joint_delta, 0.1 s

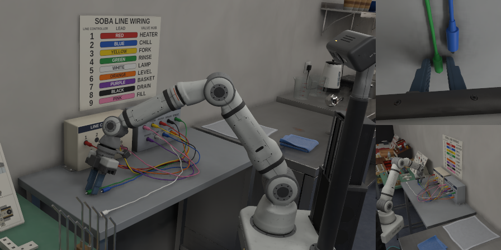R joints 3 33 90 26 45 -68, 701 39 16, 27 30 -91, -75 67 0, 23. Torso joints 370. Base. Camera 436 1271 681, -3 -95 -32, -100 0 9

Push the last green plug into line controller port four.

R500501498501502495477 B500500500
